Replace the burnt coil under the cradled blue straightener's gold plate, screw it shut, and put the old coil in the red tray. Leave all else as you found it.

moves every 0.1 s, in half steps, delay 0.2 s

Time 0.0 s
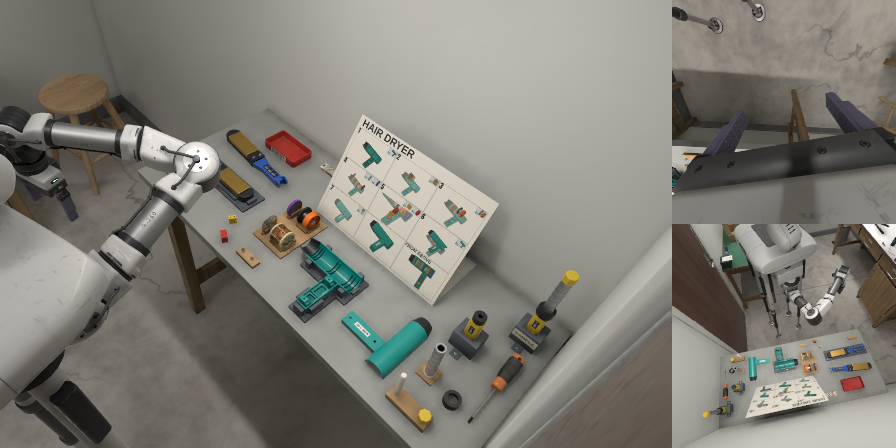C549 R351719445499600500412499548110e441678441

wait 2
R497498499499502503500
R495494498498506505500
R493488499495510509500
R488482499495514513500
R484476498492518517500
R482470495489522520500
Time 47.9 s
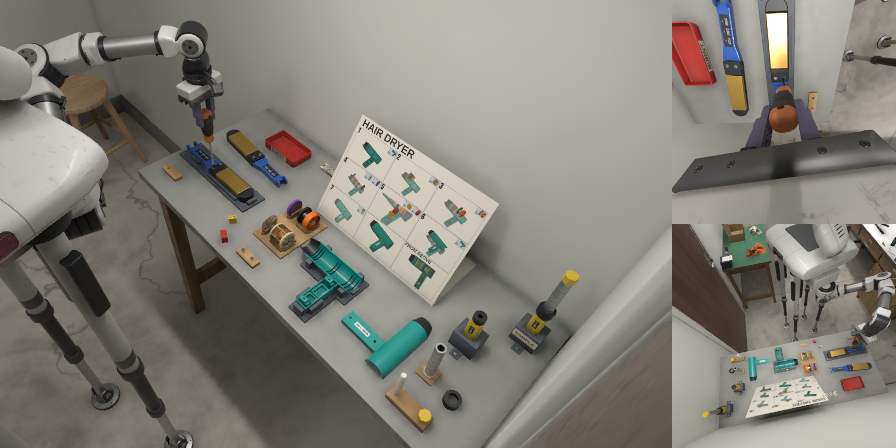C549 R428707517500600500453500412031e341665504

R500510500498370501500e499506503
R500510500498372501500e501502502
R500510500498372501500e499504503
R500510500500370500500e498504501
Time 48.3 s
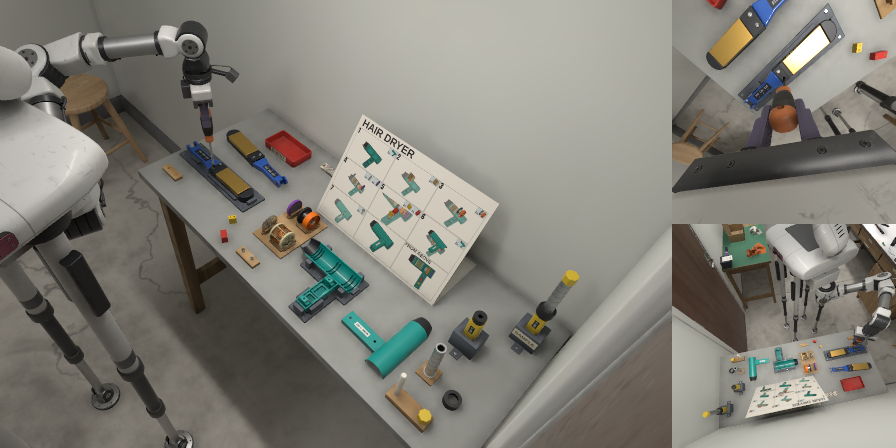C549 R428707517500600500538500407031e341665504

R500510500498370501500e501506502
R500510500498370501500e499504503
R500510500498372501500e498500501
R500510500500372500500e499506503
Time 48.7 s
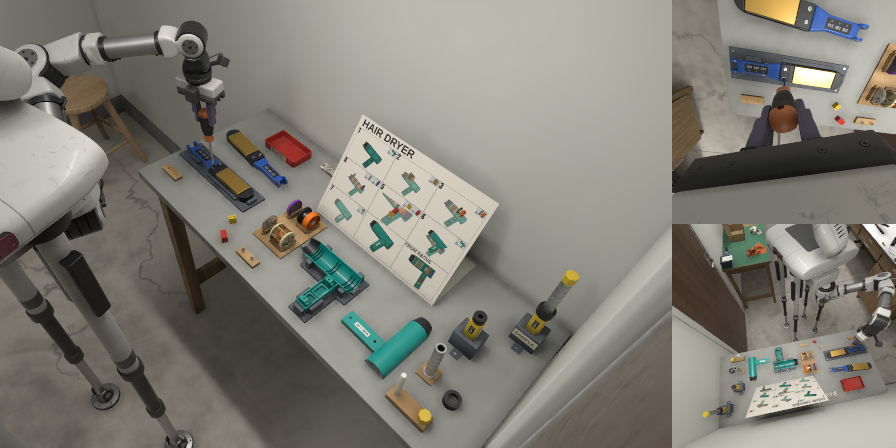C549 R428707517500600500595500469031e341665504

R500510500498372501500e499500498
R500510500498370501500e498504501
R500510500500370500500e497494497
R500510500500378500500e497480488
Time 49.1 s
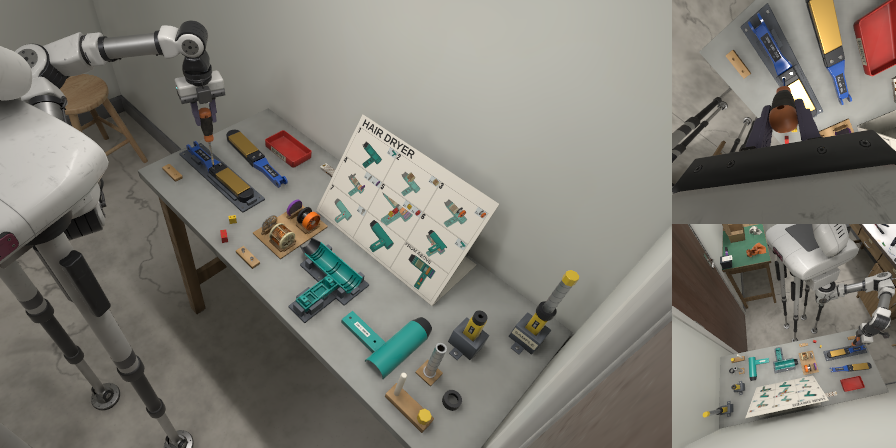C549 R428707517500600500585500552031e341665504

R500510500500420500500
R500510500500464500500
hold
hold
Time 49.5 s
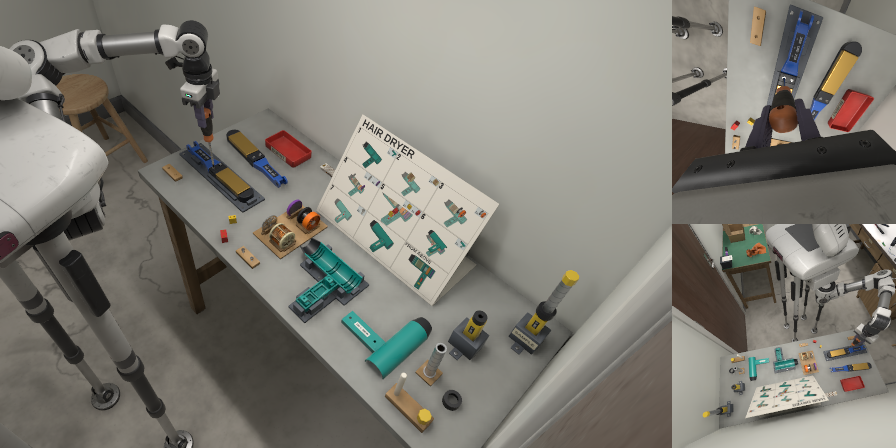C549 R428706517500600500525500597031e341662502

R500500500
R498490501498506501500
R498488501500546500500
R500492500500590500500
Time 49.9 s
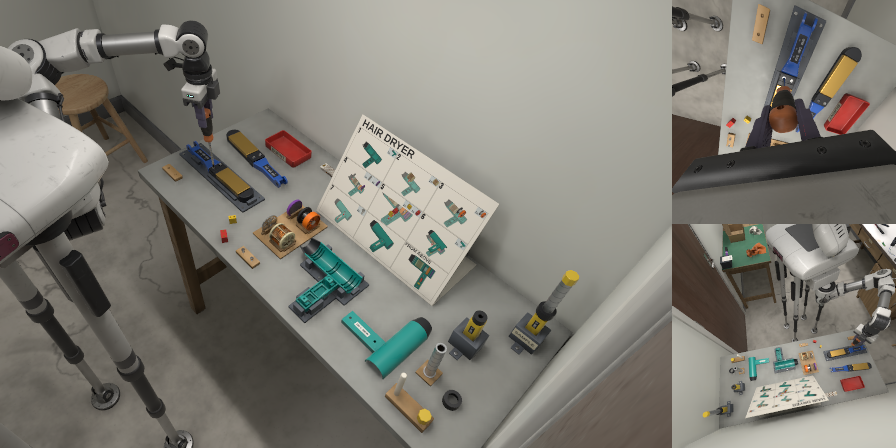C549 R428706517500600501522500598031e341661502

R502500499500618500500e510556533
R503500501500624500500
R500500500500626500500e511542524
R500498500501624502500e508520512
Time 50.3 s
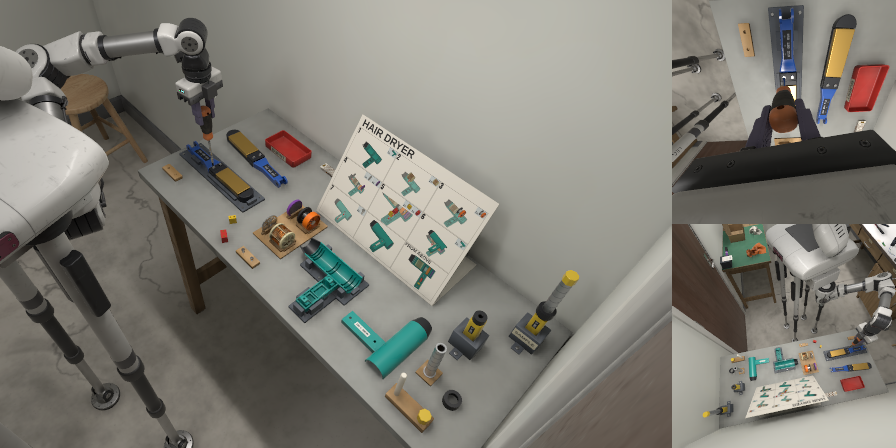C549 R428705517500600500567500575031e341667505

R501500497501624502500e503500501
R502500499500624500500e501504502
R500500500500624500500e497498499
R500500500500624500500e500500500
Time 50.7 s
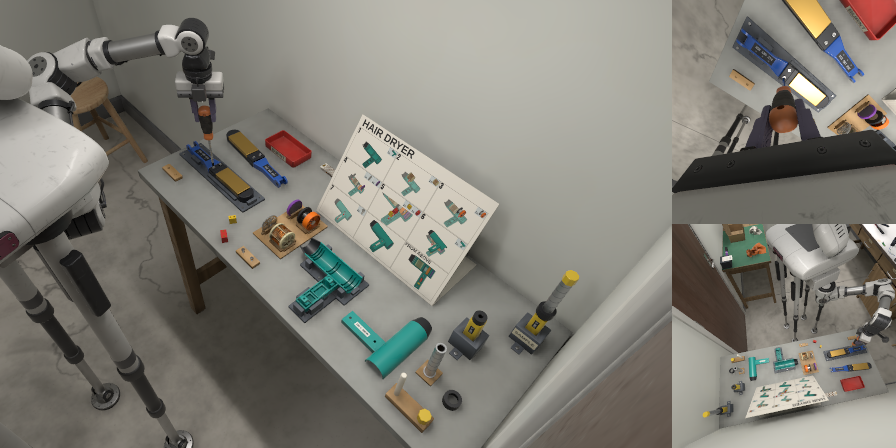C549 R428705517500600500600500498031e343673508

R499500498500626500500e499498498
R499500498500626500500e499498498
R498500501500624500500e501504502
R498500501500624500500e500500500
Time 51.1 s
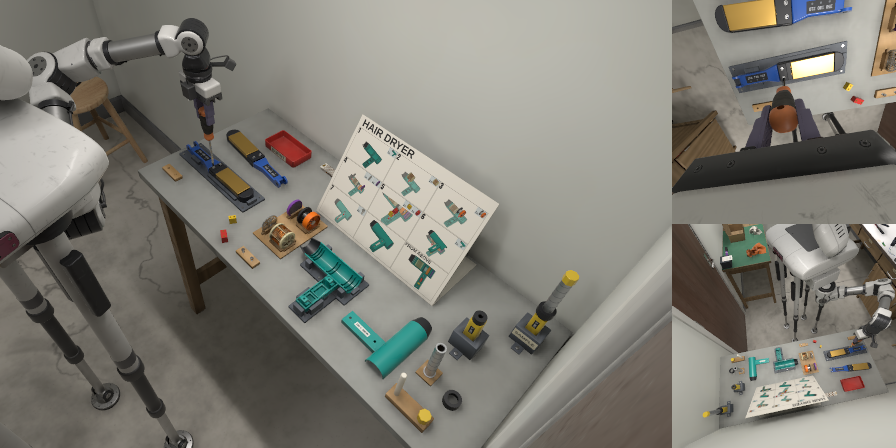C549 R428705516500600500564500423031e343673508

R500500500500626500500e501504502
R499500498501626502500e499496498
R499500498501624502500e502498499
R500500500500624500500e500500500
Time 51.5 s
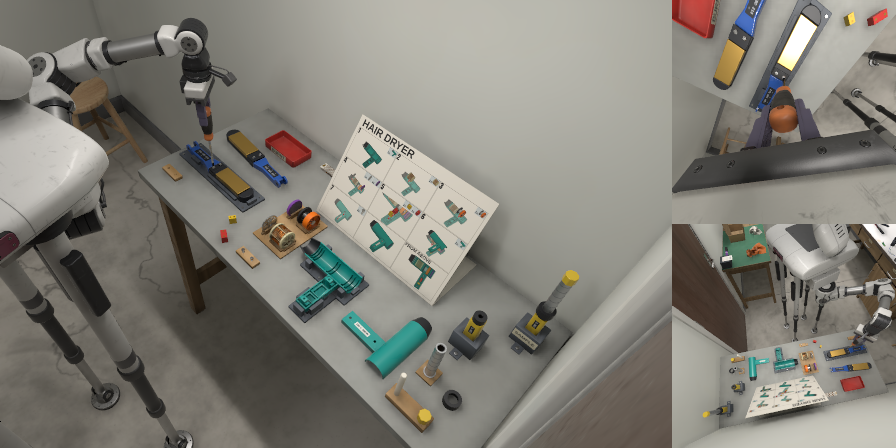C549 R428705517500600500484500401031e342673508

R500500500498624501500e500498500
R498498501500626500500e503504503
R498498501501626502500e499496498
R501502502500618500500e502508504
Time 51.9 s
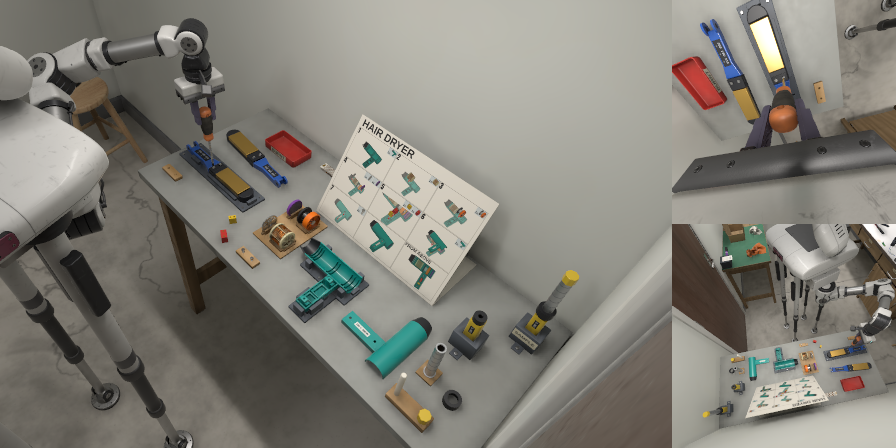C549 R428705516500600500415500447031e342673508

R501510502500576500500e499506503
R500520500500524500500e495502498
R500516500500458500500e490478487
R499510498500410500500e490458478
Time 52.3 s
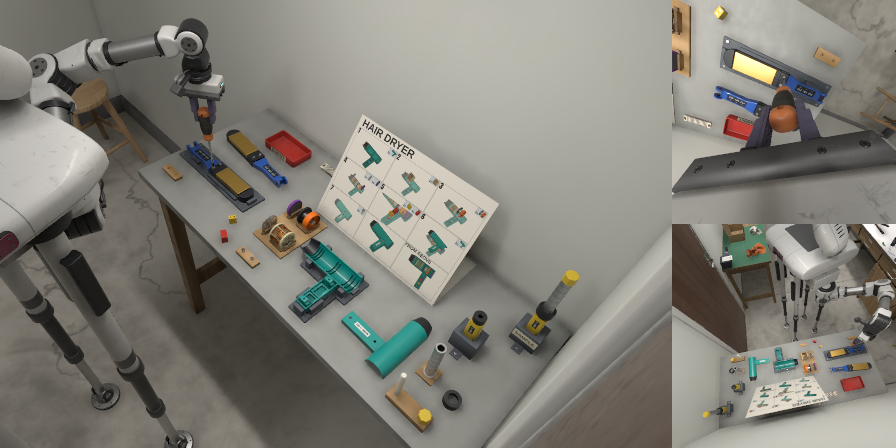C549 R428706517500600500402500519031e343674509

R500510500498382501500
R500510500498374501500e495474485
R500510500498372501500e499486492
R502510499498372501500e502498499
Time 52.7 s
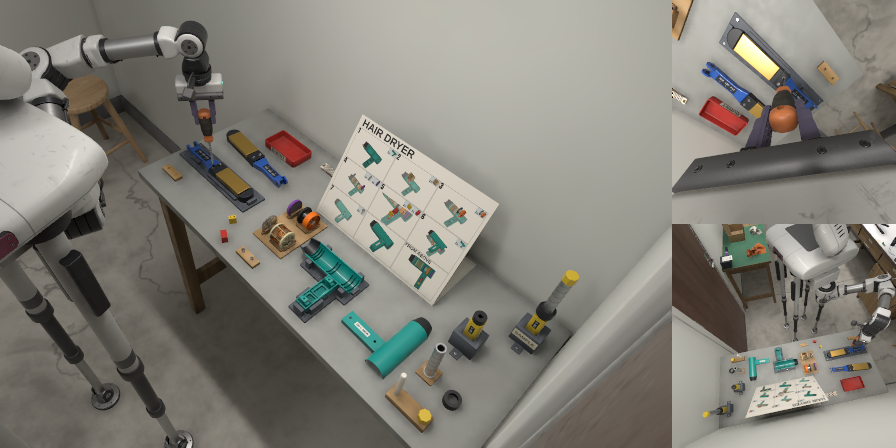C549 R428707516500600500404500472031e341667505

R500510500500372500500e500508504
R500510500500374500500e501504502
R500510500498374501500e499504503
R500510500498374501500e502506504
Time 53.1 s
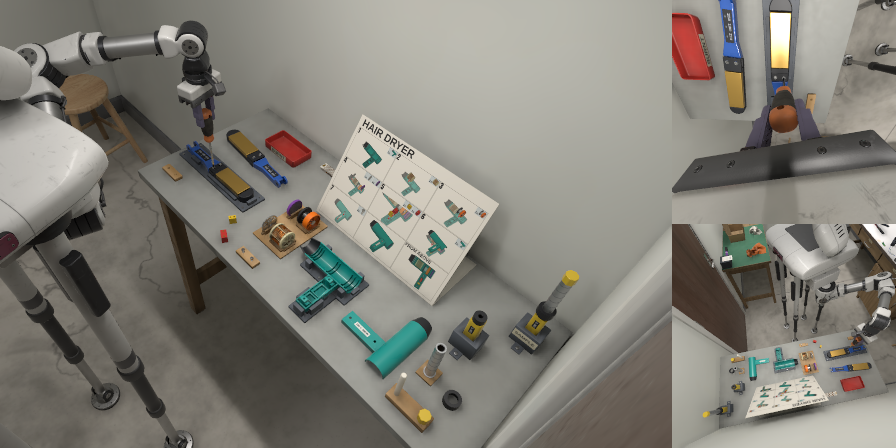C549 R428706516500600501459501409031e341665504

R500510500498372501500e501504502
R500510500498372501500e501504502
R500510500498372501500e499498498
R500510500498374501500e499504503
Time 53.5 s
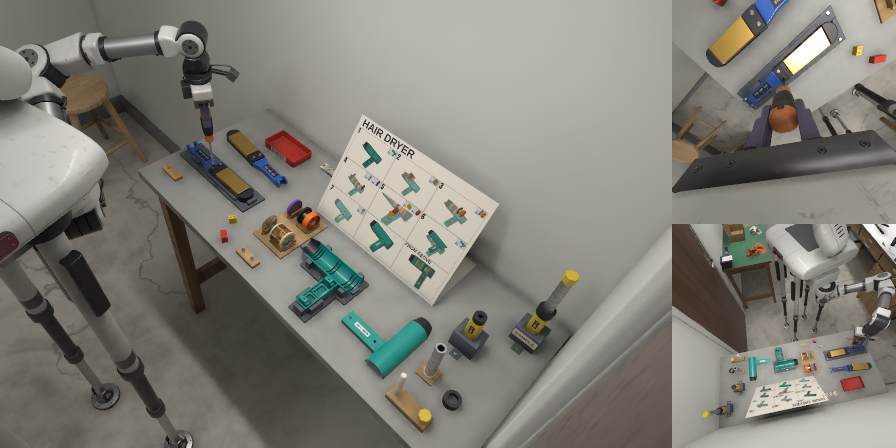C549 R428706517500600500541500409031e341665504

R500510500498374501500e500508504
R500510500498374501500e498502501
R500510500498372501500e499506503
R500510500500372500500e497500499
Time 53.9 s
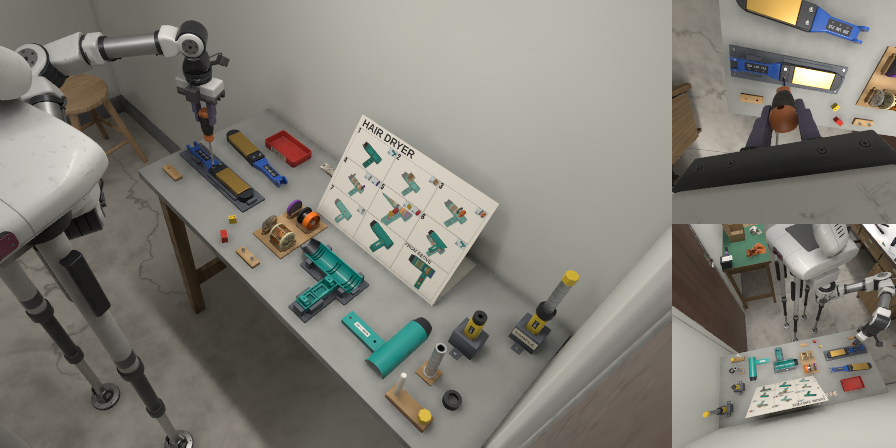C549 R428706517500600500596500471031e341665504

R500510500500374500500e498502501
R498510501500374500500e496494495
R498510501498372501500e496486491
R498510501498380501500e498492495
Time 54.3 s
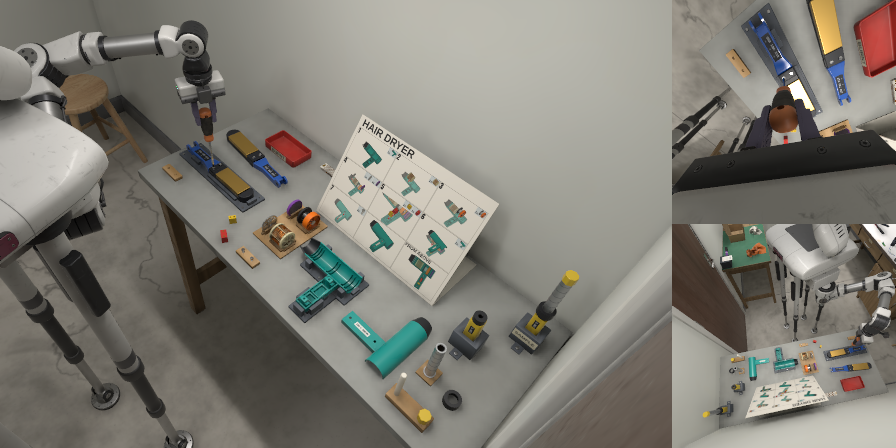C549 R428706517500600501584500554031e341665504

R500510500498420501500e498502501
Re500508504
R500510500498492501500
hold
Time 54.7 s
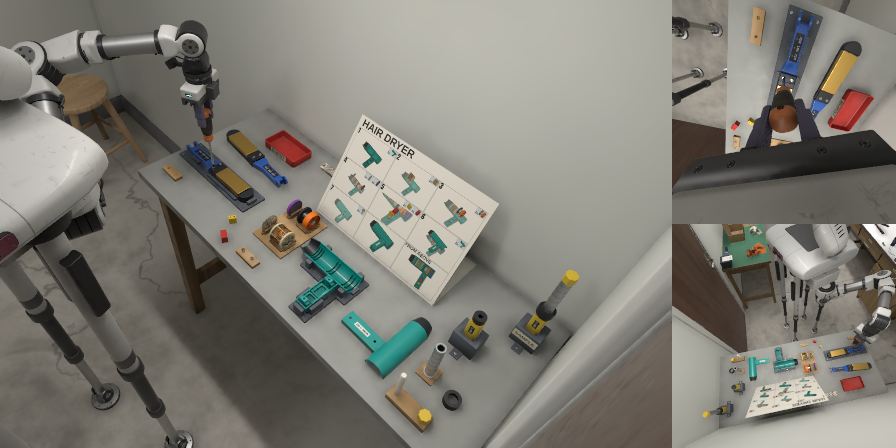C549 R428706517500600500526500597031e340663503

hold
R500500500
R500490500500506500500
R500488500500546500500
R500492500500590500500
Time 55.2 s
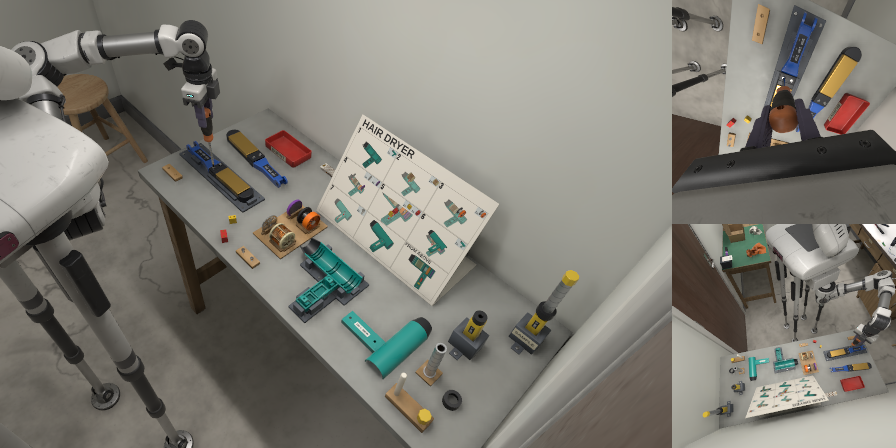C549 R428706517500600500522500597031e341663503

R500500500498618501500e512556532
R502500499500624500500
R502500499500624500500e507528515
R500500500500624500500e502508505
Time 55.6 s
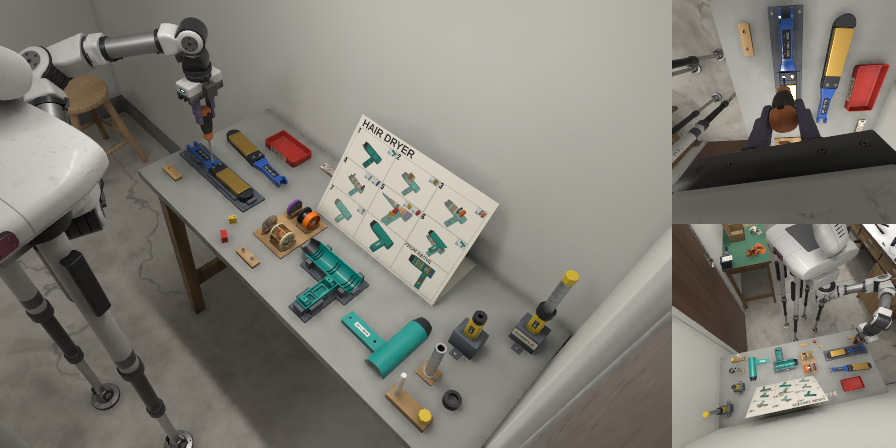C549 R428705517500600500567500574031e342669506

R500500500500624500500e500498500
R499500498500626500500e499498498
R499500498502626499500e500504500
R499498498500624500500e499498498
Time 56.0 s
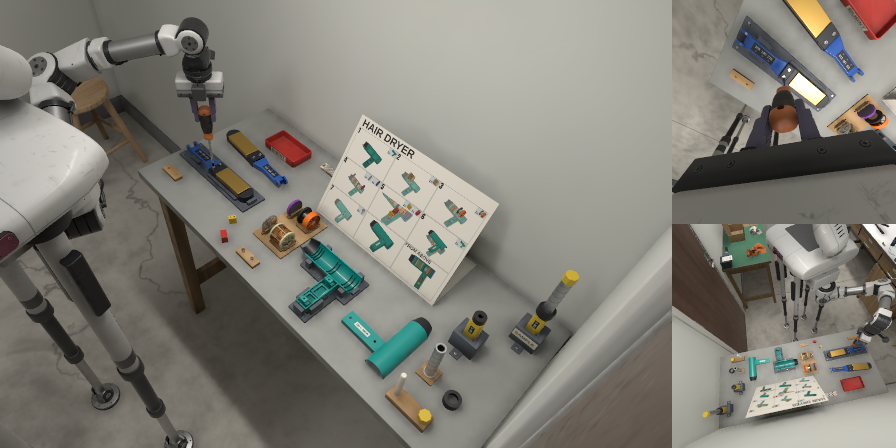C549 R428705517500600499600500498031e343673508

R500500500500624500500e501502502
R500500500500624500500e500498500
R500500500500626500500e500500500
R500500500500626500500e500500500
